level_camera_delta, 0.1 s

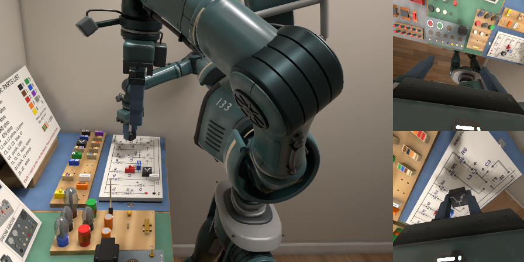R -200 616 1105, 0 100 1, 53 -1 85, 35. L -81 222 516, 0 100 0, -13 0 99, 110. Base. Camera 724, 6 45 89, 99 -13 0

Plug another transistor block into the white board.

R537501535500553500465 L500500500 B500500500
